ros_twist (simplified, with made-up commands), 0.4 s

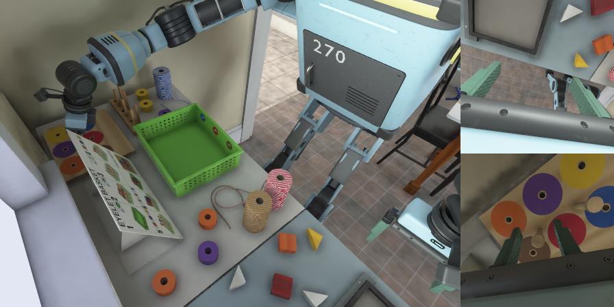R 665 -465 750, 28 -13 -95, -45 -89 -1, 50. L 358 332 867, 0 0 -100, 0 -100 0, 110. Base. Camera 726 223 1327, -48 -46 -75, -73 68 6

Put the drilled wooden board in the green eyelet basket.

right_twist: {linear: {x: 0.000, y: -0.001, z: -0.012}, angular: {x: 0.00, y: 0.00, z: 0.00}}
right_gripper: {position: 0.050}
left_twist: {linear: {x: 0.000, y: 0.000, z: 0.000}, angular: {x: 0.00, y: 0.00, z: 0.00}}
left_gripper: {position: 0.110}
cmd_vel: {linear: {x: 0.000, y: 0.000}, angular: {z: 0.000}}
